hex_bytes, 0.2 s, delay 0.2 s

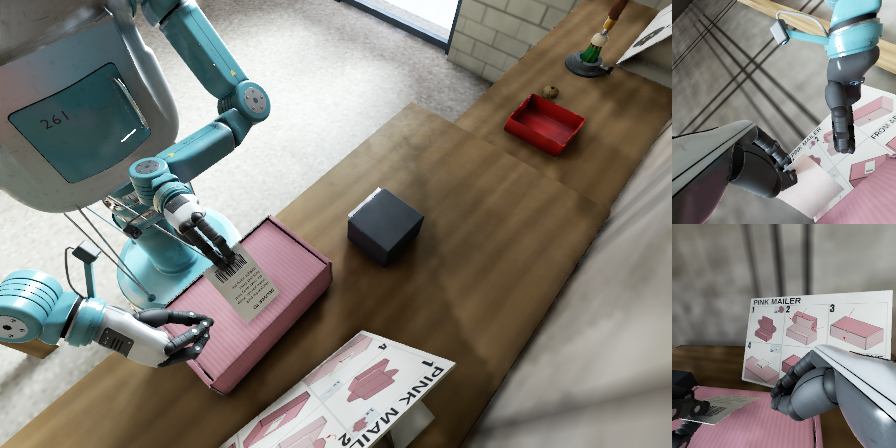R -209 575 183, 55 70 46, 64 0 -77, 0, tips 15 41 124, 21 51 126, 4 51 125. L -187 557 279, 64 50 -58, -37 86 34, 0, tips 16 -41 123, 21 -53 125, 4 -53 125. Base. Camera 1516, -1 85 53, 100 1 0

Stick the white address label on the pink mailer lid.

87F7ED8FC80C7FF7F4FFF8008008008008008008008008008098AC80F74980A800FE6800800800800800800800800800800800800
